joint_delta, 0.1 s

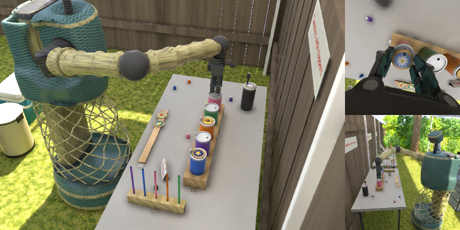R joints 107 17 73 86 107 79 -120, 795 72 201, 1 0 -100, 8 -100 0, 51. Torso joints 562. Base. Camera 1065 -1313 1147, -27 73 -63, 94 34 -1

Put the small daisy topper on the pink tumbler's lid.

R496501497501496495504494 B500500500
